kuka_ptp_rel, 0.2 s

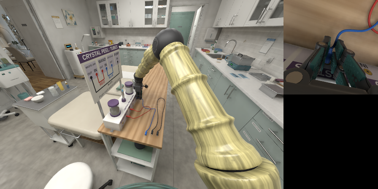R joints 124 -4 6 75 -4 -49 -55, 902 -123 52, 0 0 -100, -91 42 0, 13. Torso joints 608. Base. Camera 138 -15 624, 81 -14 -57, -17 -99 0

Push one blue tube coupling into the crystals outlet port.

PTP_REL {A1 -0.07, A2 -0.06, A3 -0.03, A4 -0.10, A5 -0.01, A6 -0.05, A7 0.02}
GRIP(32.1)
SET_base({forward -0.1, left 0.0, turn_left -0.04})
